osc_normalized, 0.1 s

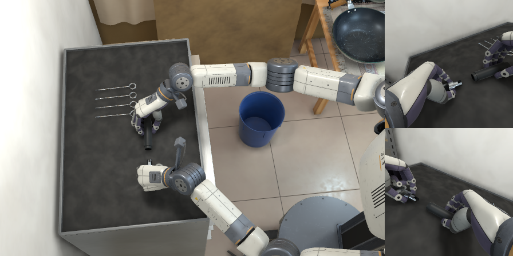R 774 -236 20, 8 42 -91, 96 20 18, 21, tips 15 26 124, 21 63 125, 4 61 125, -13 58 122, -28 59 109. L 759 -100 18, 14 -40 -91, -99 -11 -10, 10, tips 15 -29 125, 16 -63 126, 7 -45 62, -10 -44 55, -22 -42 51. Camera 609 344 1318, 1 -41 -91, -100 -2 0

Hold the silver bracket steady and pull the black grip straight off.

[0.000, 0.000, 0.000, 0.000, 0.000, 0.000, 0.49, 0.000, -0.016, 0.001, -0.003, 0.013, 0.000, 0.000, 0.013, 0.001, 0.000, 0.013, 0.001, 0.000, 0.019, 0.000, 0.000, 0.000, 0.000, 0.000, 0.000, 0.000, 0.73, 0.001, 0.016, 0.001, -0.003, -0.014, 0.001, 0.000, 0.000, 0.000, 0.000, 0.000, 0.000, 0.000, 0.000, 0.000]
